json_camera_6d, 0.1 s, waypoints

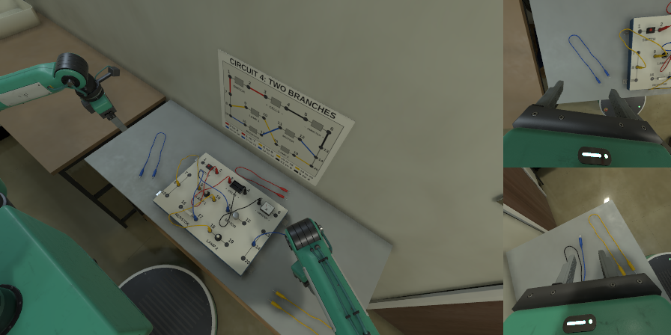R 198 337 692, 34 81 48, -79 52 -32, 45. L -468 -169 834, 8 44 90, 61 69 -39, 90. Base. Camera 898, 6 -53 -84
{"right": {"position": [0.198, 0.337, 0.692], "rotation": [0.509, 0.276, -0.815, -0.791, 0.523, -0.318], "gripper": 0.045}, "left": {"position": [-0.468, -0.169, 0.834], "rotation": [0.787, -0.579, 0.213, 0.612, 0.688, -0.390], "gripper": 0.090}, "base": [0.000, 0.000, 0.000]}

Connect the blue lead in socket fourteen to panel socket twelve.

{"right": {"position": [0.253, 0.383, 0.709], "rotation": [0.426, 0.004, -0.905, -0.781, 0.507, -0.366], "gripper": 0.045}, "left": {"position": [-0.469, -0.170, 0.834], "rotation": [0.791, -0.577, 0.205, 0.606, 0.691, -0.394], "gripper": 0.090}, "base": [0.000, 0.000, 0.000]}
